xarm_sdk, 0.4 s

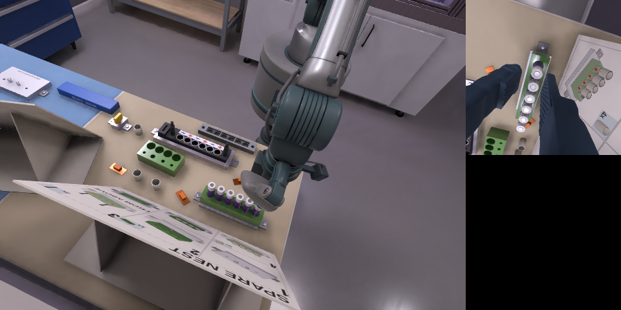R 673 -47 128, 0 0 -100, 99 -11 0, 29. Base. Camera 950 -111 605, -61 -5 -79, -26 95 14
arm.set_servo_cartesian([673.1, -47.0, 128.4, 180.0, -0.1, 84.0])
arm.set_gripper_position(277)
base.move(0.0, 0.0, 0.0)

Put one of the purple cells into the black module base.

arm.set_servo_cartesian([673.1, -47.1, 121.1, 180.0, -0.1, 84.0])
base.move(0.2, 0.0, 0.0)
